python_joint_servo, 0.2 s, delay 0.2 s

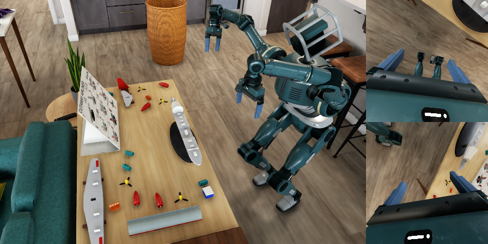R joints 26 112 5 102 -48 96 -98, 331 -405 300, 24 29 -92, 86 38 35, 110. L joints 137 15 -124 61 -43 99 -145, 514 135 307, 0 0 -100, 0 -100 0, 110. Torso joints 245. Base. Camera 1259 884 1069, -38 -67 -64, -87 49 1
right.servo_j([0.448, 1.962, 0.086, 1.779, -0.837, 1.680, -1.708])
right.gripper.move(0.110)
left.servo_j([2.392, 0.263, -2.165, 1.056, -0.747, 1.723, -2.528])
left.gripper.move(0.110)
torso.move(0.245)
base.move(0.000, 0.000, 0.000)

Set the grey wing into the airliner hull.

right.servo_j([0.776, 1.766, -0.228, 1.890, -0.874, 1.607, -1.313])
left.servo_j([2.393, 0.262, -2.165, 1.053, -0.747, 1.726, -2.529])
torso.move(0.244)
